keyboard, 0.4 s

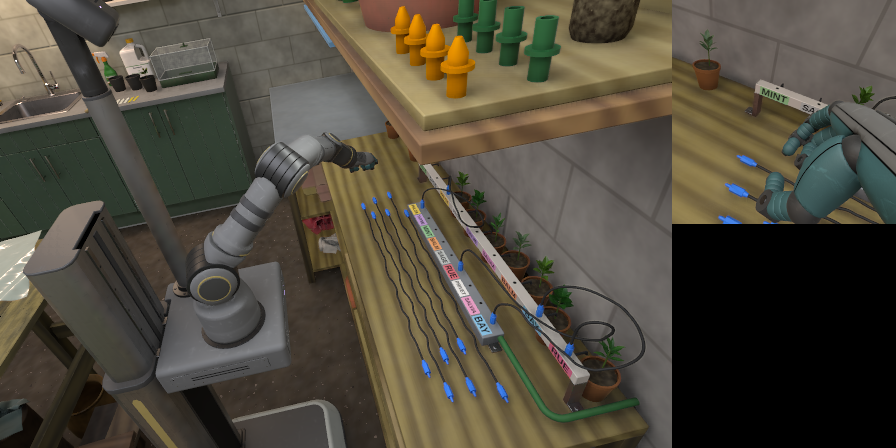R -1 643 1120, -9 85 52, 99 0 17, 11, tips 14 23 90, 15 56 91, 5 36 62. Base. Camera 814, -8 60 80, 99 13 0

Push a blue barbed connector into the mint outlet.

> f84 w1
